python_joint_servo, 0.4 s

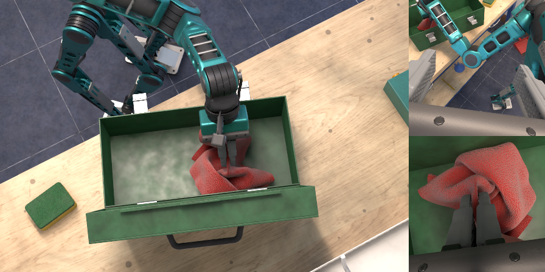R joints 49 -13 39 100 127 98 11, 486 -451 85, 20 -45 -87, -92 -40 0, 8. L joints 92 36 -28 109 -53 90 -12, 291 69 456, -8 -84 -54, -97 20 -16, 94. Torso joints 221. Camera 623 -843 1463, -14 29 -95, 95 30 -5
right.servo_j([0.851, -0.223, 0.682, 1.738, 2.213, 1.702, 0.193])
right.gripper.move(0.008)
left.servo_j([1.609, 0.622, -0.484, 1.899, -0.930, 1.564, -0.209])
left.gripper.move(0.094)
torso.move(0.221)

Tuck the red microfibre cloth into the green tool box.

right.servo_j([0.825, -0.233, 0.737, 1.697, 2.246, 1.689, 0.211])
right.gripper.move(0.045)
